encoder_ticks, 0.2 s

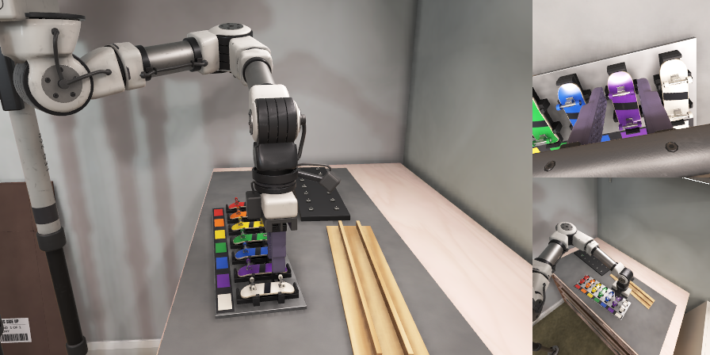R joints -32 99 104 123 90 73 -89, 594 -185 49, 0 0 -100, -1 -100 0, 34. Torso joints 608. Base. Camera 501 -749 375, 13 94 -31, 99 -15 -2
1683,3179,3228,3453,3068,2884,1030,34,608,0,0,2048

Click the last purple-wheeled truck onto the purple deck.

1682,3179,3227,3454,3067,2884,1030,34,609,0,0,2048
